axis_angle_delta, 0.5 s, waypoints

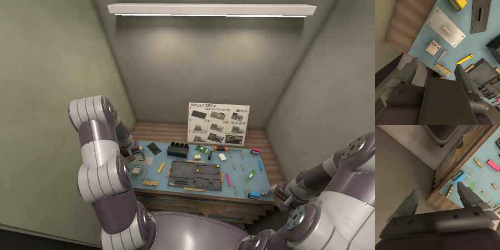R 284 -351 163, 0 0 -100, 58 81 0, 94. L 380 385 155, 0 1 -100, 53 -85 0, 94. Base. Camera 24 12 842, 70 13 -70, 18 -98 0

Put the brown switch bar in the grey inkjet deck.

right position: 0.0 0.1 0.1; rotation: -0.24 0.96 -0.12 0.1
left position: 0.0 0.1 0.0; rotation: -0.75 -0.66 0.04 0.1
base: 5.0 -2.4 7.5
